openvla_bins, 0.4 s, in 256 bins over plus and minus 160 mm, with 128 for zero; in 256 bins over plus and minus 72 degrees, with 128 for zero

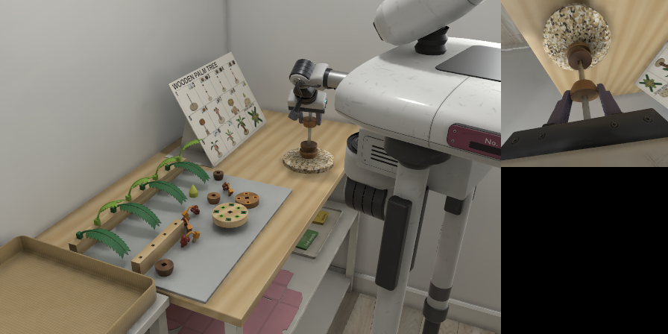R 189 -150 1632, 18 50 84, -95 -13 29, 47. Base. Camera 774, -1 -89 -46

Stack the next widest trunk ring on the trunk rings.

128 165 148 128 128 128 87 128 128 128
